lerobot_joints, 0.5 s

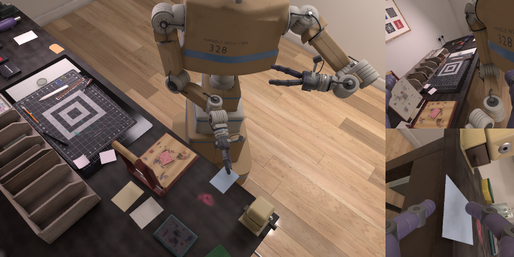R joints 12 -6 -54 77 44 -19 27, 505 -21 1, 94 14 -31, 34 -33 88, 35, tips 0 -25 146, 0 27 147. L joints 61 39 -24 103 -71 48 131, 327 100 377, -32 -94 -7, -87 32 -38, 126, tips 0 75 146, 0 -74 147. Torso joints 434. Camera 1055 -254 1101, -57 7 -82, 5 100 5
{"right_j1.pos": 12.1, "right_j2.pos": -6.3, "right_j3.pos": -53.9, "right_j4.pos": 77.2, "right_j5.pos": 44.0, "right_j6.pos": -19.2, "right_j7.pos": 26.5, "right_grip.pos": 28, "right_thumb_x.pos": 0.0, "right_thumb_y.pos": -25.3, "right_thumb_z.pos": 146.3, "right_index_x.pos": 0.0, "right_index_y.pos": 26.5, "right_index_z.pos": 146.6, "left_j1.pos": 61.0, "left_j2.pos": 38.7, "left_j3.pos": -24.4, "left_j4.pos": 103.2, "left_j5.pos": -71.5, "left_j6.pos": 48.5, "left_j7.pos": 130.6, "left_grip.pos": 100, "left_thumb_x.pos": 0.0, "left_thumb_y.pos": 74.6, "left_thumb_z.pos": 146.0, "left_index_x.pos": 0.0, "left_index_y.pos": -74.1, "left_index_z.pos": 146.5, "t1.pos": 434.5}

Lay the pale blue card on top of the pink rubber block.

{"right_j1.pos": 12.1, "right_j2.pos": -6.3, "right_j3.pos": -53.9, "right_j4.pos": 77.2, "right_j5.pos": 44.0, "right_j6.pos": -19.2, "right_j7.pos": 26.6, "right_grip.pos": 12, "right_thumb_x.pos": 0.0, "right_thumb_y.pos": -13.6, "right_thumb_z.pos": 146.3, "right_index_x.pos": 0.0, "right_index_y.pos": 17.2, "right_index_z.pos": 146.5, "left_j1.pos": 61.0, "left_j2.pos": 38.7, "left_j3.pos": -24.4, "left_j4.pos": 103.2, "left_j5.pos": -71.5, "left_j6.pos": 48.5, "left_j7.pos": 130.6, "left_grip.pos": 100, "left_thumb_x.pos": 0.0, "left_thumb_y.pos": 74.6, "left_thumb_z.pos": 146.0, "left_index_x.pos": 0.0, "left_index_y.pos": -74.1, "left_index_z.pos": 146.5, "t1.pos": 434.5}
